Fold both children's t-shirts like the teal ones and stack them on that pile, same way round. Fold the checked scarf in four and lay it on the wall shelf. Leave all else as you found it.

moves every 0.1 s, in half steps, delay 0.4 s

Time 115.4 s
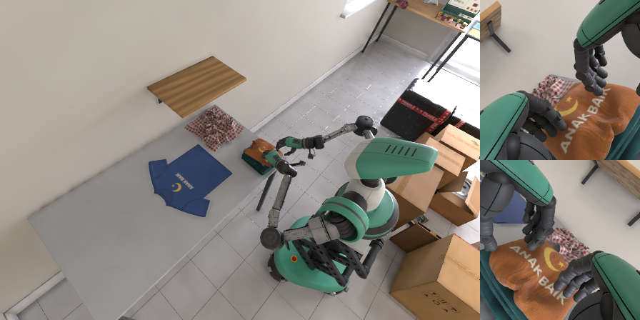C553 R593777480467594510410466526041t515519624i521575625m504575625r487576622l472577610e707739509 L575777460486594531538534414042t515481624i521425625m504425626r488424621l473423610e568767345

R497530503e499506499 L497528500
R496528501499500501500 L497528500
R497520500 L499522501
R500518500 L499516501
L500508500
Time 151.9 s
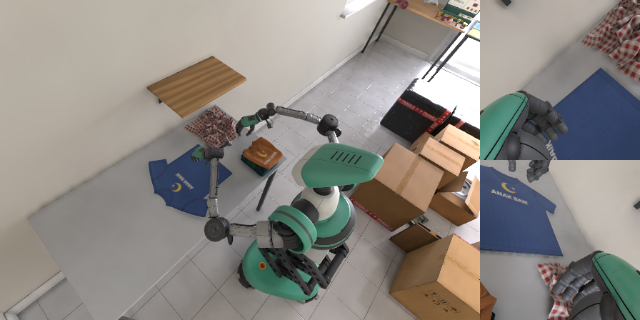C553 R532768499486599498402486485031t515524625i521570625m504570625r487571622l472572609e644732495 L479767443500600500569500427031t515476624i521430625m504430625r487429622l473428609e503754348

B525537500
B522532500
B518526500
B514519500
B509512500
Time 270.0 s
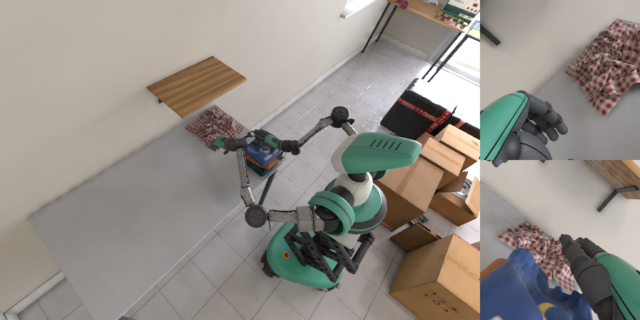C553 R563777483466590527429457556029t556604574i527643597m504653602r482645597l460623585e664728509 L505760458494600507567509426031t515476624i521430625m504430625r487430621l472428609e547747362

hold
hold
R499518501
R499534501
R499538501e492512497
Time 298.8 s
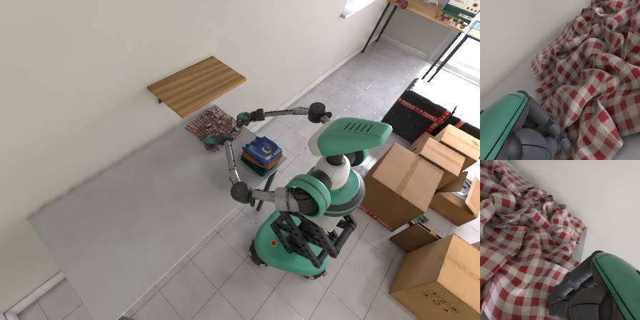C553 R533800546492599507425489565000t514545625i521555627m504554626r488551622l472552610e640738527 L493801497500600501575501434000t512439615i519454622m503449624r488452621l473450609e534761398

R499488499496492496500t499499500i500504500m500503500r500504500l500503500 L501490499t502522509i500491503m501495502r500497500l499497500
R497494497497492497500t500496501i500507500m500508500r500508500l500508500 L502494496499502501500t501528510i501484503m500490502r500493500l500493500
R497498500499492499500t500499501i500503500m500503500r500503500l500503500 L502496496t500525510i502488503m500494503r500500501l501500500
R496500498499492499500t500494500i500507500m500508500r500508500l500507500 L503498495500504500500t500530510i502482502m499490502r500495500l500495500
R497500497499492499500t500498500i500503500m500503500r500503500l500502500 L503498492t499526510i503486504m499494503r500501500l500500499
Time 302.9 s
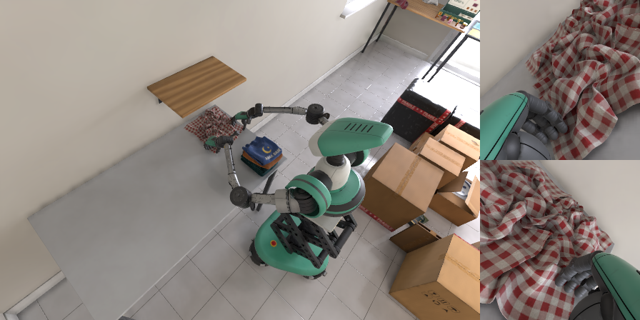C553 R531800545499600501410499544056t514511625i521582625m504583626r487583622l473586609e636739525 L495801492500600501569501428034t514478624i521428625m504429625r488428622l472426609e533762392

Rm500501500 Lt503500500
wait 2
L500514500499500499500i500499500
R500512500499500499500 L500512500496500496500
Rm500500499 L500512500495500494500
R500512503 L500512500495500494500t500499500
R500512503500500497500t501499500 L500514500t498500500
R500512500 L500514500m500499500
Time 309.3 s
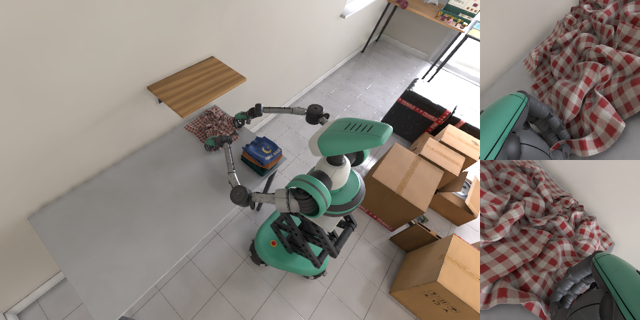C553 R531800545499600500410499544000t516545621i521555623m504557623r488555622l472557609e636740525 L494801492502600499569498428001t516458621i521443623m505441624r488443622l473441609e533762393

R501510499t500501500i500499500m500500501r500500499l500500501
R501504499t500495502i500502501m500502501r500503500l500504500 L501512499
R500498500t499489503i500505502m500504502r500506500l500506500 L501510499
R499494501t499488503m500505502r500507500l500506499 L501508499
R499488501t499489502i500504501m500504501l500504500 L501506499
R500486500t500495501i500501500m500501500r500501500l500501500
R500488500t500495500i500505500m500504500r500504500l500505500 L501504499
R500492500t500499500i500502500m500501500r500501500l500502500
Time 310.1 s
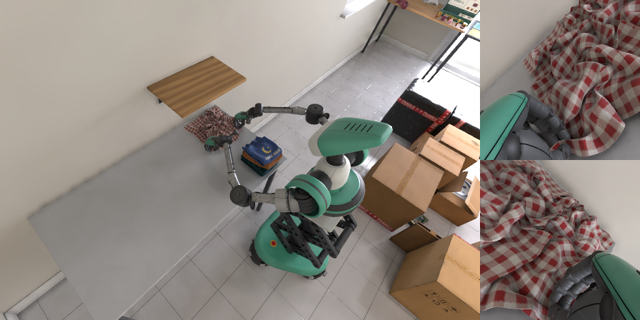C553 R531800545500600500410500544007t515537624i521559625m504559625r488559621l472561609e636739525 L494801492502600499569498428001t516458621i521443623m505441624r488443622l473441609e533762393

Rt500495500i500506500m500505500r500506500l500506500
Rt500495500i500505500m500505500r500506500l500505500
Rm500505500r500505500
hold
hold
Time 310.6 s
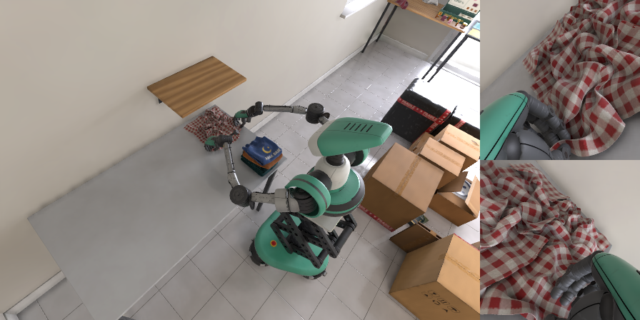C553 R531797545500600500410500544018t515530624i521563625m504563625r488563621l472566609e637738525 L494801492502600498569498428001t516458621i521442624m505440624r488443622l473441609e533762393

hold
Rt500497500i500503500m500503500r500503500l500504500
R500500500
Ri500503500m500503500
hold
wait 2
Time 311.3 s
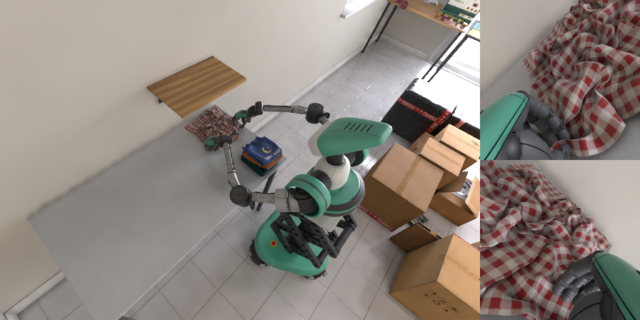C553 R531797545500600500410500544030t514524624i521569625m504569625r487570621l472572609e637738525 L494801492502600498569498428001t516458621i521442624m505440624r488443622l473441609e533762393

hold
hold
R500502500
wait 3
Ri500499500m500499500l500499500
R501496499500498500500
R504492496501496501500t501501500r500498500l500498500
R509490495501494501500t501505499i500498499m500499499r500494500l500494500
R513490491501492501500t501510498i500496499m500498499
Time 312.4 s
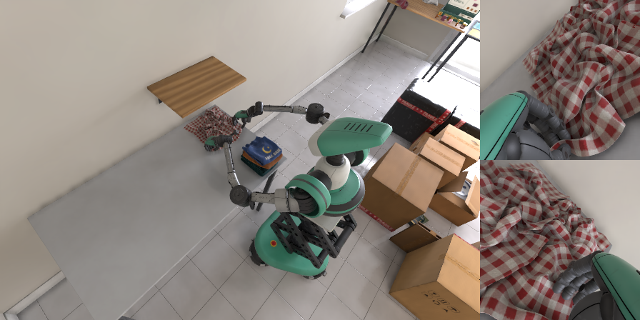C553 R531797545500600500410500544034t514523624i521571625m504572625r487572621l472574609e637738525 L494801492502600498569498428001t516458621i521442624m505440624r488443622l473441609e533762393

R516496488501492501500t500500501i500499500m500499500r500501500l501501500
R518502490500492500500t500497501i500501501
R510510493
R504512499l500501500
R500514500
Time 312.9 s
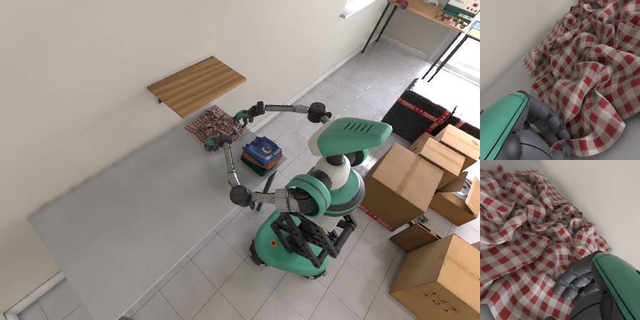C553 R533795543499600501408498539025t515529623i521568624m504569625r487566621l472569609e640738526 L494801492502600498569498428001t516458621i521442624m505440624r488443622l473441609e533762393

R500512500
R499508499
hold
R500500500
hold
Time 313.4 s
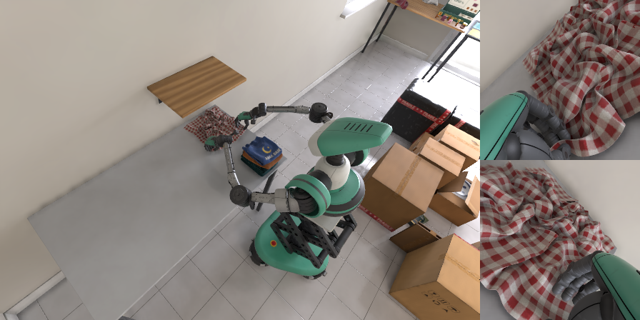C553 R535798542499600501407499537031t515524624i521570626m504570625r487571621l473572609e642739528 L494801492502600498569498428001t516458621i521442624m505440624r488443622l473441609e533762393

hold
R500504500
R500508500
R500508500
R500508500
R500508500
hold
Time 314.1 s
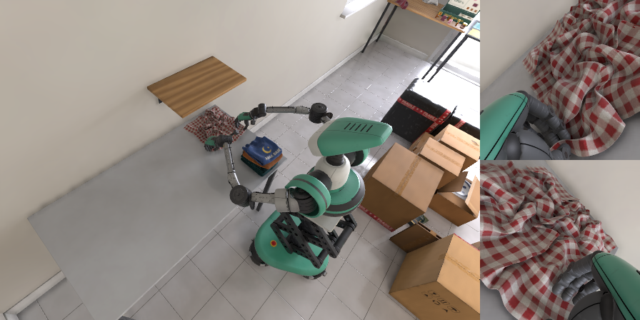C553 R535799542499600501407499537031t515524624i521570626m504570625r487571621l473572609e642740527 L494801492502600498569498428001t516458621i521442624m505440624r488443622l473441609e533762393

hold
hold
R500506500
Rt500499500
hold
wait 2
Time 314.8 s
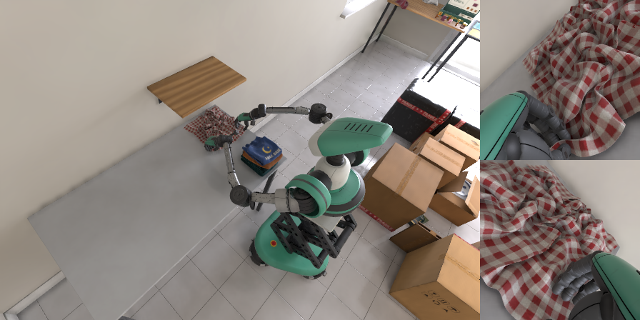C553 R535800542499600501407499537031t515524624i521570626m504570625r487571621l473572609e642740527 L495801492502600498569498428001t516458621i521442624m505441624r488443622l473441609e533762393

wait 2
Rt501501500i500498500r500496500l500496500
Rt501506499i500496499m500498499r500493500l500494500
Rt501511498i500494499m500497499l500494500
Rt501513497i500494498m500496499
Ri500495499l500498500
Rt501506499i500496499m500497500r500498500l500498500
R501504501l500498500
Rt500502500i500498500m500498500r500497500l500498500
Rt500500501l500497500
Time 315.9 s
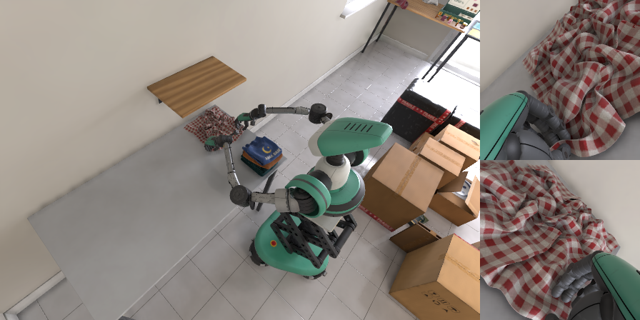C553 R535800542499600501407499537018t516532623i521564624m504567624r487564621l472566609e642740527 L495801492502600498569498428001t516458621i521442624m505441624r488443622l473441609e533762393

R500506500t499497501i500500501m500499501r500498500
Rt499496502i500501501r500498500l500498500
R500506500500500500500t499495502r500498500l500498500
Ri500502501r500499500l500499500
R501506501t499495501i500502500r500502500l500502500
Rt499497501r500501500l500501500
Rt500501500i500499500m500499500r500499500l500499500
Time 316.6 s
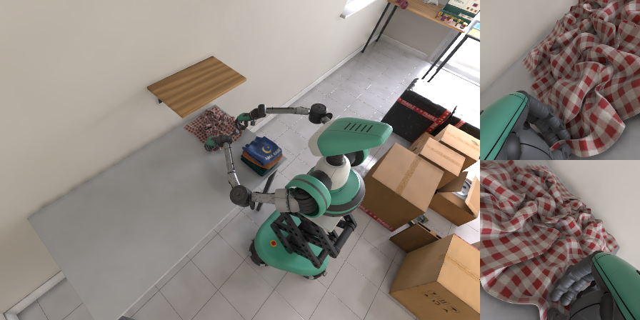C553 R535800542498600501407498537010t516537623i521560624m504563625r487559621l472561609e642740527 L495801492502600498569498428001t516458621i521442624m505441624r488443622l473441609e533762393

Rt500506499i500496500m500498500
Rt500508498i500495499m500498499
R500504500t500507498i500496499m500498499r500499500
Rt500505498i500497499m500498499r500498500l500499500
R500504500m500498500
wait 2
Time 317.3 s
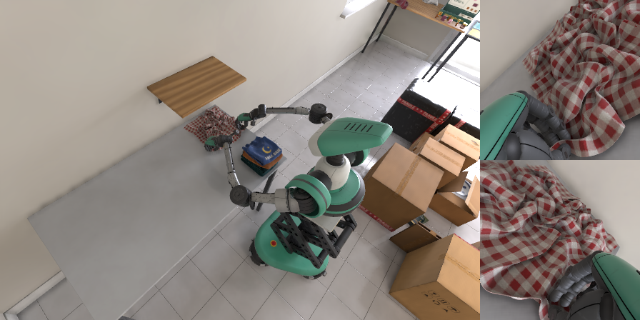C553 R535800542498600501407498537002t516542621i521558624m504561624r487558621l472560609e642740527 L495801492502600498569498428001t516458621i521442624m505441624r488443622l473441609e533762393

Rt500501500i500499500l501499500
R500506500
hold
Rt500502500i500498500
Rr500499500
Rm500499501l500499500
Rt501503499m500499500
Ri500498499m500499500r500499500
Ri500497499m500499500r500499500l500499500
R501504501
hold
R500504500
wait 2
R500502500 L500502500
R500498500 L500498500
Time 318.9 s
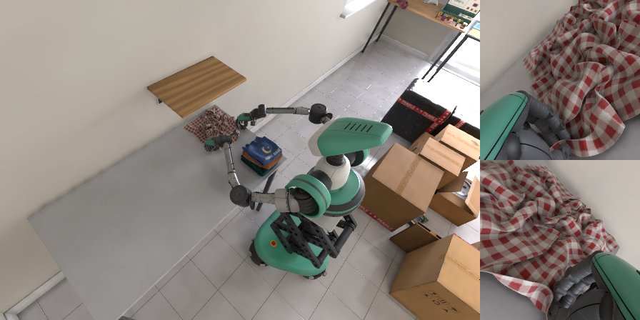C553 R535800542498600501407498537000t516545621i521555624m504557624r488555621l473557609e642740527 L495801492502600498569498428001t516458621i521442624m505441624r488443622l473441609e533762393

R500492500 L499492499
R500488500 L499486499
R501484499 L500484500r500501500
R501484499 L500484500
R500486500t499495503i500500501m500498501r500495500l500495500 L500488500
hold
Rt499497503i500499501m500497501r500495500l500495500
Rt500498501i500500501m500501500r500504500l499500500
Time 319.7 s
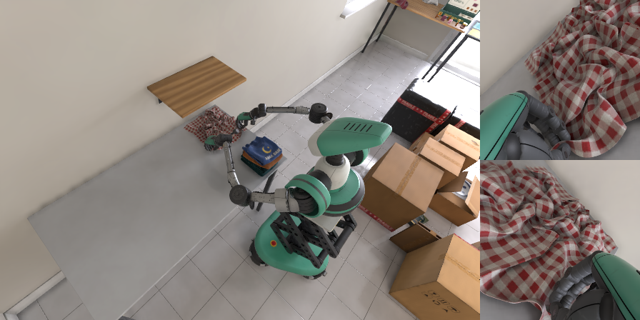C553 R535798542499600501407498537000t516545621i521555624m504557624r488555621l473557609e642740528 L494799492502600498569497428000t515457621i521443623m505441624r488443622l473441609e532761393

R503496500500496503500t500497500m500501500r500506500l500505500 Li499503500
R506490500501492504500t500498500m500501500
R508486503502486509500t500495500i500504500m500504500r500506500l501506500 Lm500501500l500501500
R511484506502480511500t500498500i500501499m500501500r500502500 Lt501497499i500503499
R512484505504478513500t500493500i500506500m500506500r500507500l500507500
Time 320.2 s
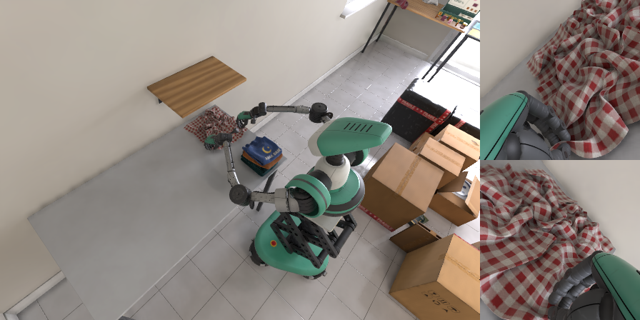C553 R535797542499600501407498537000t515540624i521555625m504555625r487550621l472552609e643739528 L494798492502600498569497428000t515457621i521443623m505441624r488444622l473441609e532761394

R512486505502478514500t500499500i500501500m500501500r500501500l500503500 L500498500m500501500r500501500
R514492504502476514500t500494500i500506500m500506500r500506500l500507500 Lt501496499i500503499
R514496504499476514500t500499500i500501500m500501500r500501500l500502500
R512500505498476515500t500494500i500506500m500506500r500506500l500506500 Ll500501500
R512500508498476515500t501499500i500501500m500501500r500501500l500501500 Li500504499
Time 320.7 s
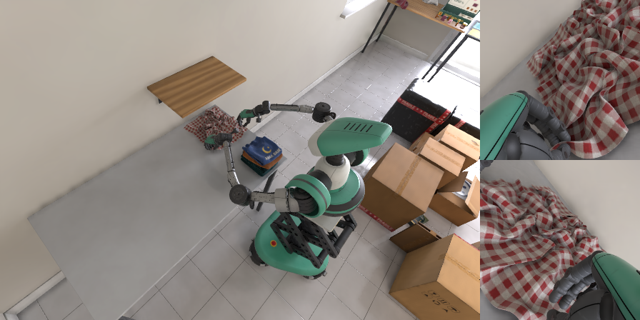C553 R537793543490599503403490523008t515535624i521558625m504558625r487559621l473560609e649740530 L494798492502600498569497428000t515457621i521443624m505441624r488444622l473442609e532761393

R516502509498476515500t501495500i500505500m500504500r500504500l500504500 Lm500501500
R515502508498476518500t500499500i500501500m500501500r500501500l500501500 Lt501496499
R515504511498476518500t500496500i500504500m500503500r500503500l500503500 Lr500501500
R514506509498474515500t500499500i500501500m500501500r500501500l500501500 Li499505499l500501500
R512506508498474515500t500497500i500503500m500503500r500503500l500503500 Lt501495498
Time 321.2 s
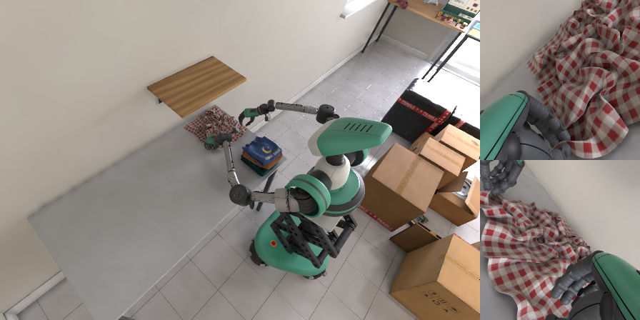C553 R540792545475597498403475498019t515530624i521564625m504564625r487565621l472567609e658746531 L494798492502600498569497428000t515457622i521443624m505442624r488445622l472443609e532761394

R510506505499476517500t500499500i500501500m500501500r500501500l500502500 Lm500501500
R510508505499476517500t500497500i500502500m500503500r500502500l500503500 Li500505498r500501500l500501500
R508508503496474517500t500498500
R505512503493476517500l500501500 Lt501494498
R501520501493476517500r500501500
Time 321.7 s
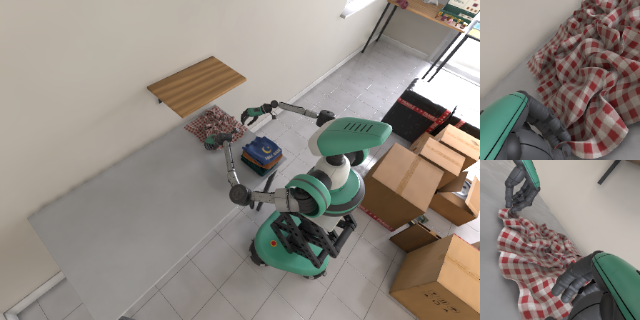C553 R543793546462592489410461479025t515527624i521567625m504567625r487567622l472569609e660753529 L494798492502600498569497428000t515457622i521444625m505443624r488446622l472444609e532761394

R500526500494480514500
R500528500495486510500
R501524499
R501518499500498503500
R500512500
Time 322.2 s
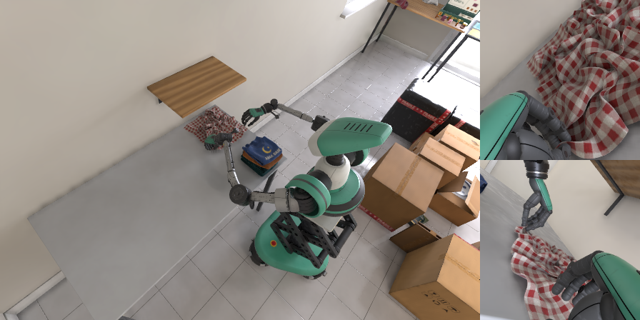C553 R544797547451583473427444461030t515524624i521569625m504570625r487570622l472572609e650761524 L494798492502600498569497428000t515457622i521444625m505444624r488447622l472445609e532761394

hold
hold
hold
hold
hold
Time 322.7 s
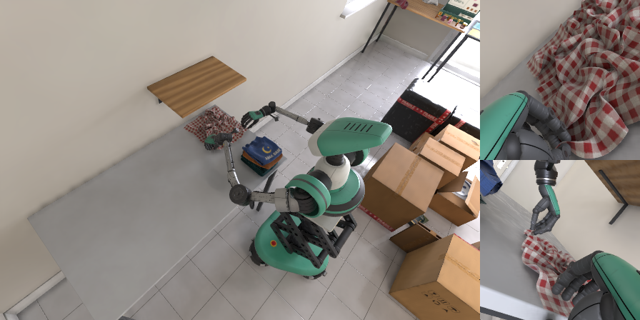C553 R544802546449580470431441459030t515524624i521569625m504570625r487570622l472572609e646762522 L494798492502600498569497428000t515457622i521443625m505444624r488447622l472445609e532761394

R501498499
hold
R501498501
hold
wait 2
R501502499
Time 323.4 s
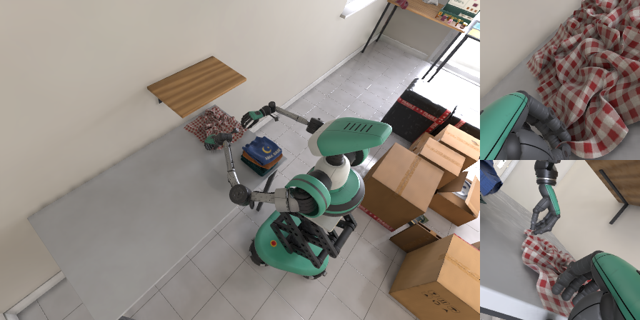C553 R544802546449581470431441459030t515524624i521569625m504570625r487570622l472572609e646762522 L494798492502600498569497428000t515457622i521443625m505444624r488447622l472445609e532761394

R501504499
R500506500
R500506500
R500506500
hold
R500502500
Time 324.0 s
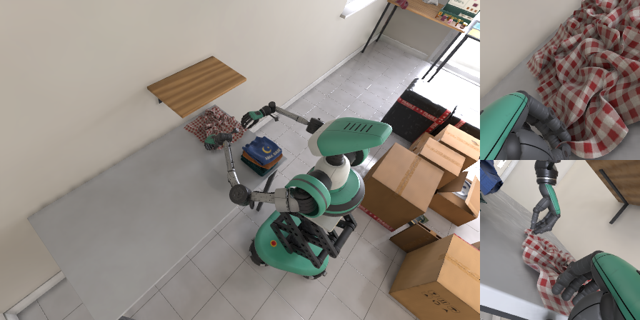C553 R545802547449581470431441459030t515524624i521569625m504570625r487570622l472572609e646762522 L494798492502600498569497428000t515457622i521443625m505444624r488447622l472445609e532761394

R499502499
R499504499
hold
R501504499m500499500
Ri499500500
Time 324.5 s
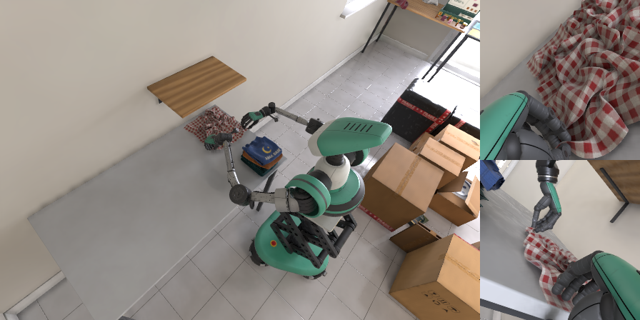C553 R545804547449581470431441459030t515524624i521569625m504570625r487570622l472572609e645762521 L494798492502600498569497428000t515457622i521443625m505444624r488447622l472445609e532761394

hold
R500504500
hold
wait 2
Rm500500501r500498500l500498500
Rt501504500i500498500m500499500r500495500l500495500
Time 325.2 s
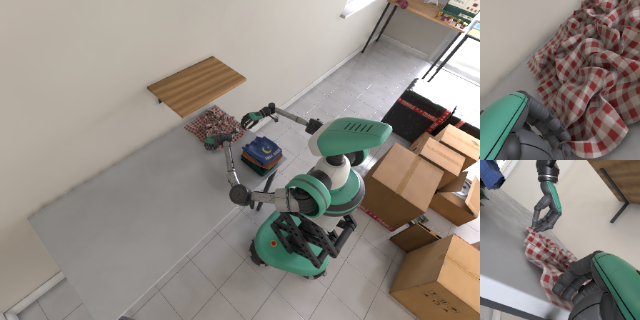C553 R544804546449580470431440459031t515524624i521570625m504570625r487570622l472572609e645763521 L494798492502600498569497428000t515457622i521443625m505444624r488447622l472445609e532761394

R501502501t500503500i500497500m500497500r500497500l500497500
Ri500498500m500499500r500496500l500497500
R504502502t500499500r500499500
R504500502t500502500i500496500m500494500
Rt500503499i500497499m500498499r500498500l500498500
R501500501t500499500i500498499m500498499r500499500l500499500
R504500502t500504500i500494499m500494499r500497500l500497500
Rt500502500i500496500m500495500
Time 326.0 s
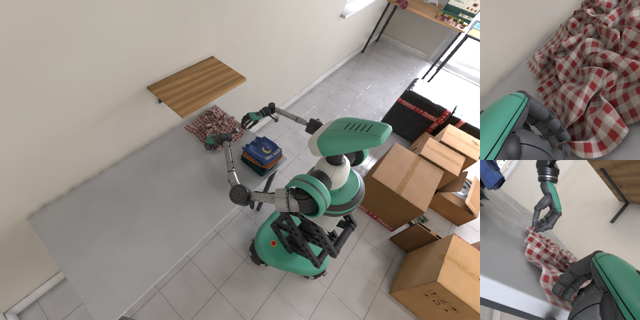C553 R545804547449580470431441459028t515527624i521569626m504571626r487565622l472568609e645763521 L494798492502600498569497428000t515457622i521443625m505444624r488447622l472445609e532761394

Rt500504500r500497500l500497500
R503500503t500503500i500496500m500495500
Ri500495500m500494499r500497500l500497500
R503500503t500503500m500494499r500498500
R504502502t500503500i500495500m500494499r500497500l501497500
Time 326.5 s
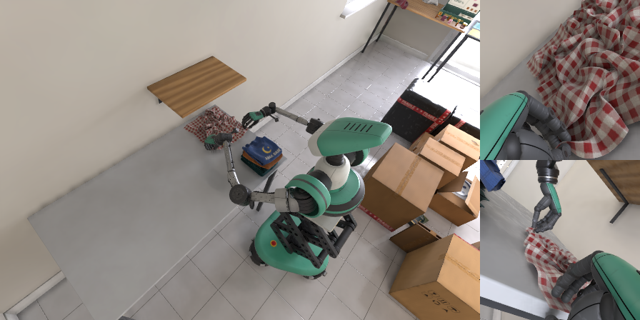C553 R545803547449580470431441459020t515530624i521565625m504566626r487562622l472564609e646763522 L494798492502600498569497428000t515457622i521443625m505444624r488447622l472445609e532761394

R504502502t500503501m500494500
R504502502t500502499i500497499m500498499r500496500l500496500
Rt500507498i500494498m500496499r500496500l500496500
R503504503t500509497i500493498m500495498r500495500l500495500
R503502503t500507498
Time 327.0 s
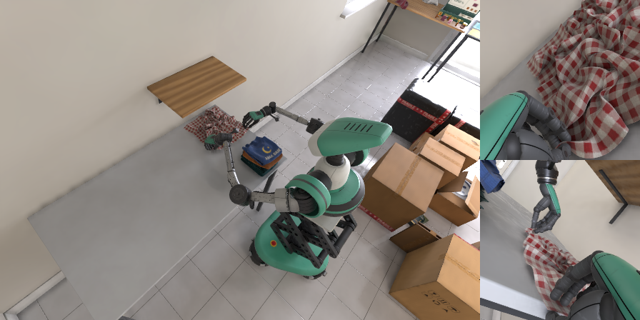C553 R546803547449580470431441459013t515534624i521561626m504562626r487559622l472561609e646762522 L494798492502600498569497428000t515457622i521443625m505444624r488447622l472445609e532761394

Rt500502499i500496499m500497499
R503504500
Rt500503499i500496499m500498499
hold
hold
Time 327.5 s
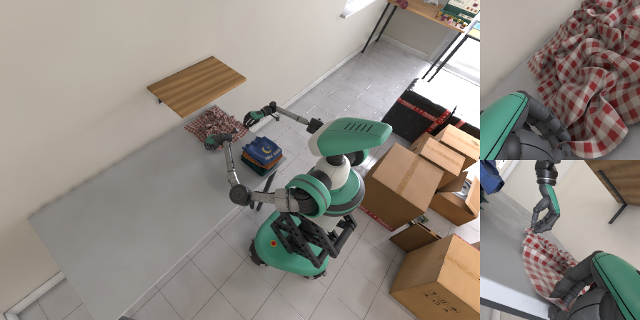C553 R546802548449580470431441459002t515541623i521556625m504559625r487553622l472555609e647762522 L494798492502600498569497428000t515457622i521443625m505444624r488447622l472445609e532761394

hold
hold
R501500501500500497500t500504499 L500496500
R503492503 L500492497t501495499
R503484503500504497500i499495499m500498500 L497486494t501496499
R501476501501506499500t501504499 L495482494
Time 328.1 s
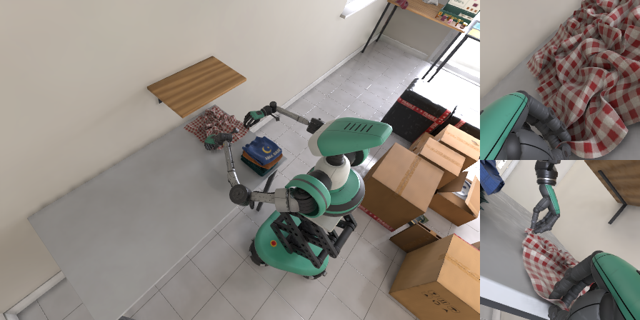C553 R546802548449580470431441459001t515541622i521556625m504558625r487553622l472554609e647762522 L494798492502600498569497428000t515457622i521443625m505444624r488447622l472445609e532761394

R501472499503506497500i500495498r500499500 L496480496i500505499
R500472497502508496500t501506498i500495498m500498499r500498500l500499500 L497480494
R499472499500510497500 L495480494
R497474497501508499500 L495480494r500501500l500501500
R497478497500506500500m501499500 L497484497
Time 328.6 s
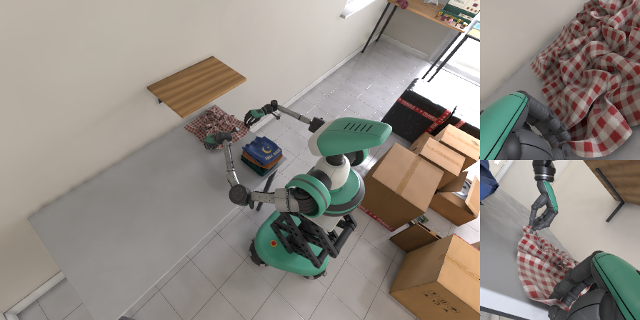C553 R547799548450582472429442460000t515541623i521555625m504556625r487553622l472554609e650762524 L493794491502600498569497428000t515457622i521443625m505444624r488447622l472445609e532760393

R497484497500504500500 L499490499
R499492499 L499494499
R500496500
hold
hold
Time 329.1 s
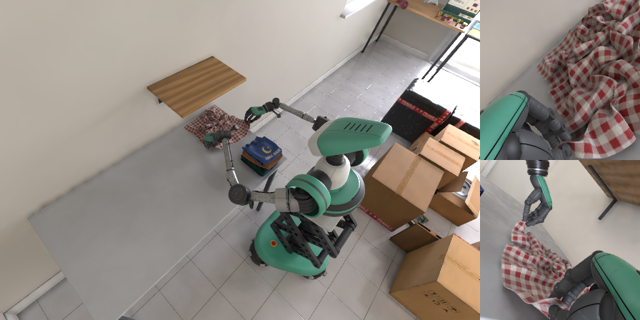C553 R546792548450583476425444465000t515541623i521555625m504556624r487551622l472553609e656761526 L492790490502600498569497428000t516457623i521444625m505444624r488448622l472446609e531758393

hold
hold
L503500500
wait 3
R499490499500504500500 L499492496503500503500
R497478497500510497500 L495480491505498506500
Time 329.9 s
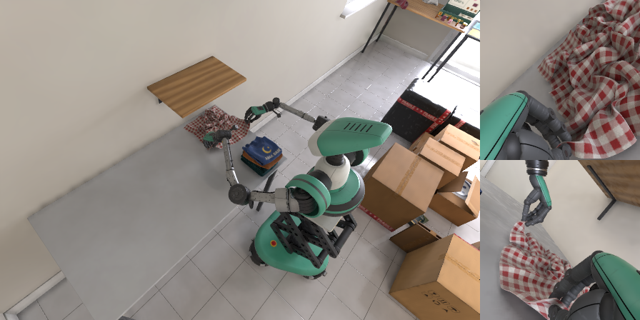C553 R546791548450583476425444465000t515541623i521555625m505556625r487551622l472553609e657761526 L492789490502600498569497428000t516457623i521444625m505444624r488448622l472446609e531758393

R499464496500514497500 L491468484507498507500
R497454494501516499500e532478514 L488462481508498509500
R497452494501518499500 L487458479509498510500
R497454494500518500500 L487458479512498511500
R496454493500518500500 L488458481512498511500
